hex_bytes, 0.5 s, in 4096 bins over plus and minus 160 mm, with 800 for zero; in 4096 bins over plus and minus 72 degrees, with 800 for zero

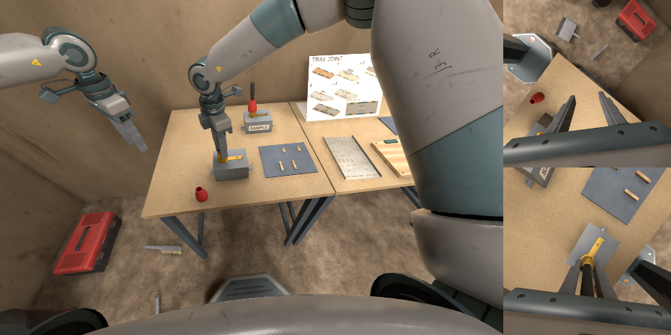R -107 430 429, 0 100 0, 52 0 -86, 31. L -372 373 405, 0 100 0, -83 0 56, 56. Camera 544, 0 77 63, 100 0 0

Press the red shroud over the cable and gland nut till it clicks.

8077FB8048007FF80D8787FB7FE8008008008008F1
